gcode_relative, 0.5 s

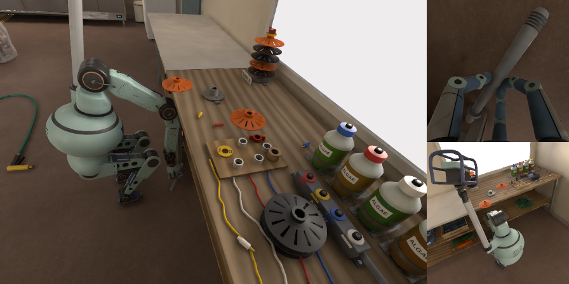R 318 -86 61, 14 -6 -99, -76 64 -14, 13, tips 0 -21 145, 6 10 141, -5 10 141. Base. Camera -3 -1006 1324, 41 62 -67, 88 -47 10

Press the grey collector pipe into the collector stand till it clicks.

G91 G1 X0.0 Y0.0 Z0.0 A0.0 B0.0 C0.0 S0.0
M100 (base) -21.2 -16.4 1.4
